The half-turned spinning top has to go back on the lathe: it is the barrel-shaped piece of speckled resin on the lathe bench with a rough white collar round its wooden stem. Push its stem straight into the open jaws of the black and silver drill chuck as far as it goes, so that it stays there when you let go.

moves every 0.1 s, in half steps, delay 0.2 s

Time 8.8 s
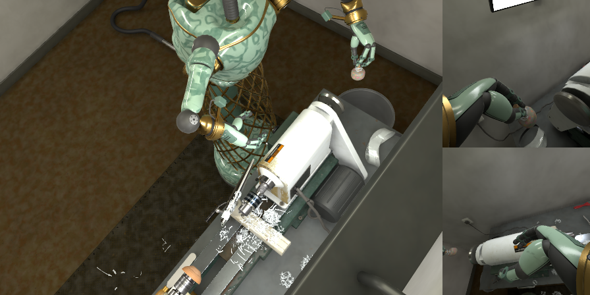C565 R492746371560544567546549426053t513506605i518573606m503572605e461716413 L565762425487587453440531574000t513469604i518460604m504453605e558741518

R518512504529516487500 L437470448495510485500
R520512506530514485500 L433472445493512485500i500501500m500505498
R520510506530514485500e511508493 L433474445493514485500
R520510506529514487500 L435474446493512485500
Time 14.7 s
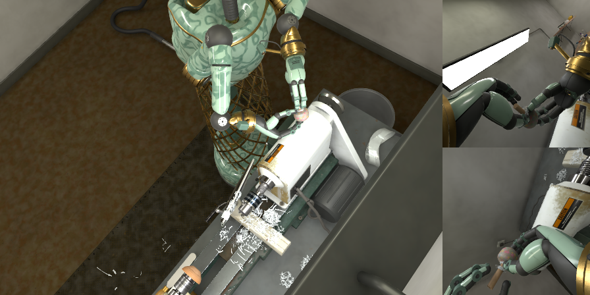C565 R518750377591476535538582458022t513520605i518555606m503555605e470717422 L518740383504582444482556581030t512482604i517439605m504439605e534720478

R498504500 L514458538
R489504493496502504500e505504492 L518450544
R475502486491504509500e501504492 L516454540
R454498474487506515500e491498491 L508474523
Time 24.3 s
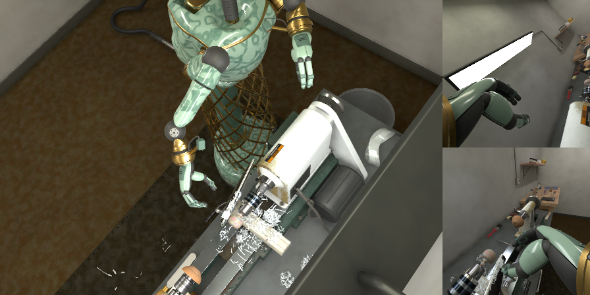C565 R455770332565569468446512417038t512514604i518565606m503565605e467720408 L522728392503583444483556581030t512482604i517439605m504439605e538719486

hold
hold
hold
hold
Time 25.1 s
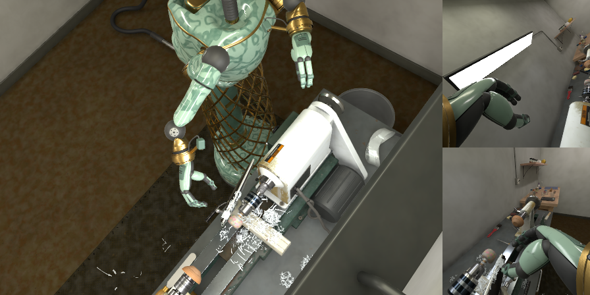C565 R455770332565569468446512417038t512514604i518565606m503565605e467720408 L522728392503583444483556581030t512482604i517439605m504439605e538719486

hold
hold
hold
hold
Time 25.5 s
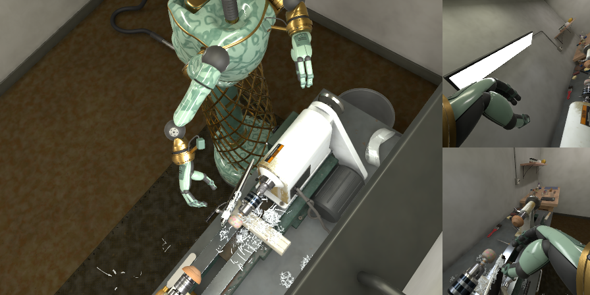C565 R455770332565569468446512417038t512514604i518565606m503565605e467720408 L522728392503583444483556581030t512482604i517439605m504439605e538719486

done
